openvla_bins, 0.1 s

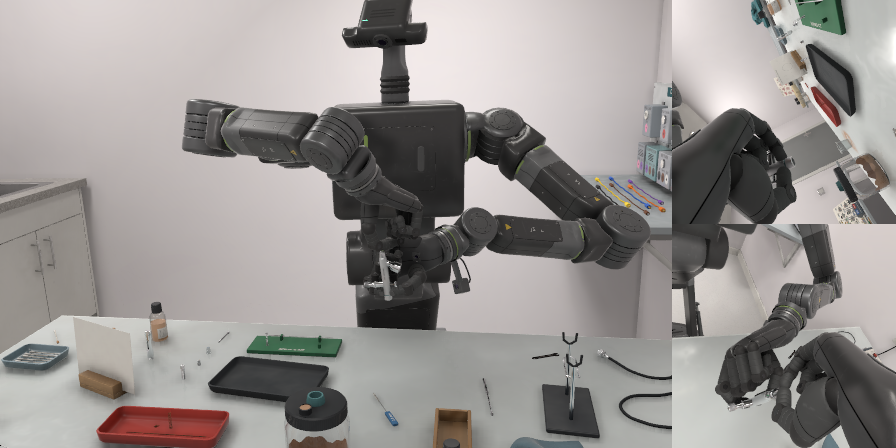R 86 45 973, 7 95 29, 83 -21 51, 0, tips 18 40 106, 20 51 107, 7 43 69, -10 41 61, -21 40 55. L 79 113 986, -36 47 -81, 92 5 -38, 0, tips 16 -36 106, 19 -55 108, 7 -45 62, -10 -43 56, -22 -42 51. Base. Camera 502, -4 -97 -24

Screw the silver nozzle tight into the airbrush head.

128 128 128 128 154 135 0 128 128 128 128 128 128 128 128 128 128 128 127 128 128 128 128 128 128 128 128 128 0 128 132 130 127 125 130 128 128 128 128 128 128 128 128 128 128 128 128
